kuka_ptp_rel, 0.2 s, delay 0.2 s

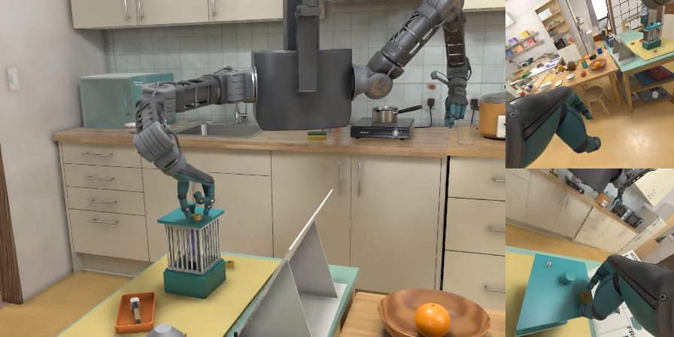R joints 87 48 -98 56 -50 94 67, 566 -361 235, 0 2 -100, -49 87 1, 19, tips 14 23 125, 15 70 125, 7 43 73, -10 41 65. L joints -17 147 -116 120 49 84 23, -17 546 332, -3 -17 -98, -99 17 0, 23, tips 15 -20 124, 15 -73 125, 7 -43 74, -10 -40 66. Torso joints 387. Base. Camera 1837 -311 644, -97 7 -23, 8 100 -3

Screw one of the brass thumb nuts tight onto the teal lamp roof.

L: PTP_REL {A1 0.00, A2 0.01, A3 0.03, A4 -0.06, A5 0.02, A6 0.02, A7 0.06}
L: GRIP(23.4)
